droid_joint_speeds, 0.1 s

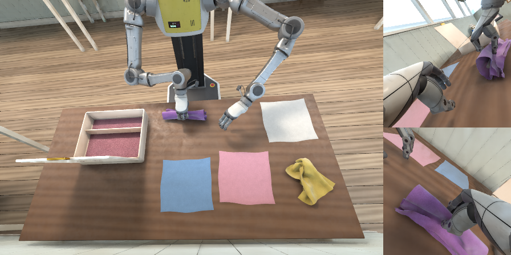R joints 41 19 -59 110 10 -100 76, 586 -7 38, -1 0 -100, 100 -9 -1, 0, tips 17 42 133, 25 57 135, 7 58 135, -11 65 131. L joints 52 67 -81 99 12 4 60, 670 211 67, 27 -33 -91, -58 69 -42, 37, tips 14 -24 134, 25 -77 135, 7 -77 135, -11 -78 132. Torso joints 708. Base. Camera 1143 103 999, -44 -7 -89, 1 100 -9

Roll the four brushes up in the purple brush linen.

[0.02, -0.01, 0.02, 0.02, 0.02, -0.04, -0.01, 1.00, 0.000, 0.000, 0.000, 0.000, 0.000, 0.000, 0.000, 0.000, 0.000, 0.000, 0.000, 0.000, 0.00, 0.00, 0.00, 0.00, 0.00, 0.00, 0.00, 0.64, 0.000, 0.000, 0.000, 0.000, 0.000, 0.000, 0.000, 0.000, 0.000, 0.000, 0.000, 0.000, 0.000, 0.000, 0.000, 0.00]
